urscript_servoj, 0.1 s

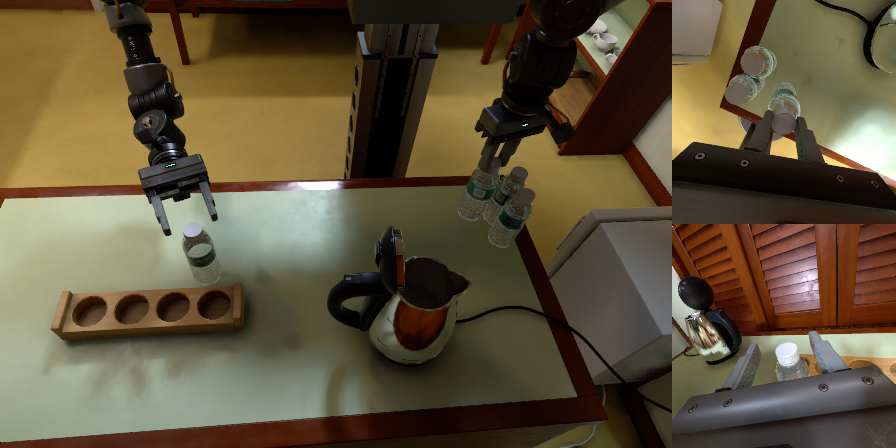R joints 10 77 -60 97 40 10 -110, 525 -496 964, 94 33 -9, 33 -94 0, 68. L joints 117 2 -126 110 -49 14 -150, 453 57 1005, 0 0 -100, 26 -97 0, 31. Torso joints 789. Camera 998 -327 1568, -59 11 -80, 10 99 5
servoj([0.1781, 1.3456, -1.0513, 1.7014, 0.6932, 0.1707, -1.9127]) # right
rq_move(96) # right
servoj([2.0426, 0.0299, -2.2058, 1.9281, -0.8469, 0.2506, -2.6151]) # left
rq_move(184) # left
set_torso([0.789])

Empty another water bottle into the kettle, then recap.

servoj([0.1946, 1.4183, -1.0383, 1.8181, 0.6509, 0.1575, -1.9213]) # right
rq_move(106) # right
servoj([2.0994, -0.0106, -2.1781, 1.7958, -0.8714, 0.3941, -2.6957]) # left
rq_move(255) # left
